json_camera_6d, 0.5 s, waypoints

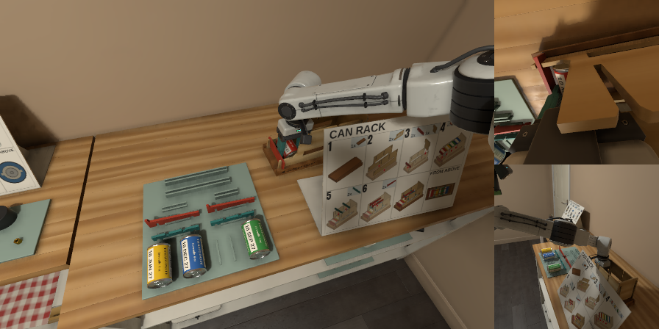R 142 -52 740, 0 61 79, 95 -25 20, 58. Base. Camera 606, 0 -62 -79
{"arm": {"position": [0.142, -0.052, 0.740], "rotation": [-0.318, -0.748, 0.582, 0.948, -0.250, 0.198], "gripper": 0.058}, "base": [0.000, 0.000, 0.000]}

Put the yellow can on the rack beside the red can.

{"arm": {"position": [0.142, -0.071, 0.716], "rotation": [-0.318, -0.749, 0.581, 0.948, -0.250, 0.197], "gripper": 0.058}, "base": [0.000, 0.000, 0.000]}
